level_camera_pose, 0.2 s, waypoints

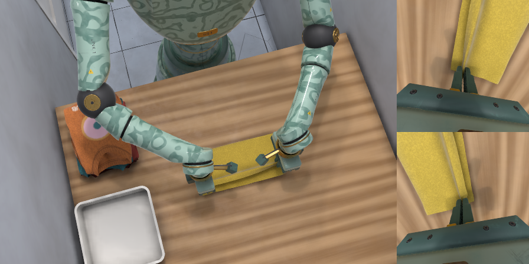R 5 1258 173, 9 99 -12, 25 -14 -96, 3. L 228 1261 233, -2 99 -14, -25 13 96, 6. Base. Camera 1302, -1 97 25, 100 1 0
R501814293509599488525486404003 L557815308498599486475513596006 B500500500

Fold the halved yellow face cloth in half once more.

R501816293508599490525488404001 L557817308498599487474512596007
